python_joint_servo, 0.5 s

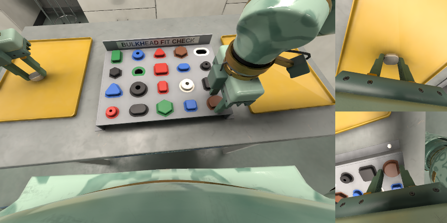R joints 111 41 -85 140 -118 112 149, 351 -135 61, 1 1 -100, -100 -6 -1, 41. L joints 126 73 -113 106 128 -104 84, 484 407 27, -1 0 -100, 34 -94 0, 36. Torso joints 199. Base. Head -2 66. Camera 191 -2 357, 41 -2 -91, -4 -100 0
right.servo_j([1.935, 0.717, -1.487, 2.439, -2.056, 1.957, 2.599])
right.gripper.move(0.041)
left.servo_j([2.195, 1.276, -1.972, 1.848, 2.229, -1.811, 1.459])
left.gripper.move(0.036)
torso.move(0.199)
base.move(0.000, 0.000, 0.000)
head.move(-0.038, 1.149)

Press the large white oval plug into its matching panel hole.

right.servo_j([1.962, 0.717, -1.456, 2.425, -2.010, 1.980, 2.580])
right.gripper.move(0.042)
left.servo_j([2.229, 1.271, -1.962, 1.848, 2.276, -1.863, 1.488])
left.gripper.move(0.001)
